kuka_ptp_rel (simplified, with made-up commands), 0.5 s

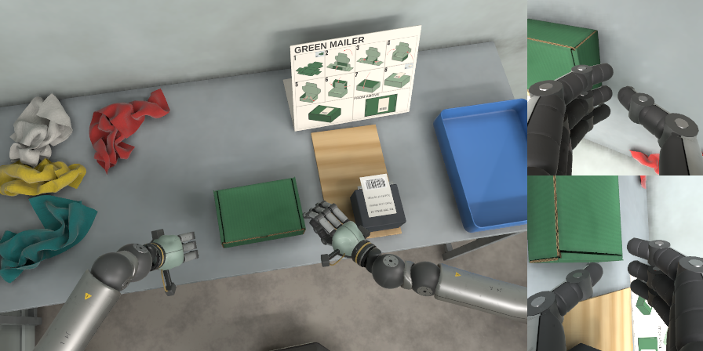R joints 59 57 -91 119 2 -31 89, 593 -89 144, 73 52 -44, 52 0 86, 24, tips 0 -21 145, 23 20 147, 0 20 146, -23 22 146. L joints 97 58 -107 102 -54 6 43, 584 247 144, 24 -34 -91, 8 94 -33, 5, tips 0 12 145, 23 -11 146, 0 -10 146, -23 -11 147. Torso joints 750. Base. Camera 351 95 1302, 31 -6 -95, -19 -98 0

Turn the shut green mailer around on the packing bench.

R: PTP_REL {A1 8.45, A2 -8.66, A3 6.97, A4 -3.54, A5 -35.60, A6 -3.48, A7 37.74}
R: GRIP(65.3)
R: SET_thumb({thumb_x 0.0, thumb_y -16.6, thumb_z 0.5})
R: SET_index({index_x 0.0, index_y 17.7, index_z 0.3})
R: SET_middle({middle_x 0.0, middle_y 17.7, middle_z 0.5})
R: SET_ring({ring_x 0.0, ring_y 17.6, ring_z 0.3})
L: PTP_REL {A1 0.04, A2 0.03, A3 0.01, A4 0.10, A5 -0.03, A6 -0.04, A7 0.06}
L: GRIP(5.1)
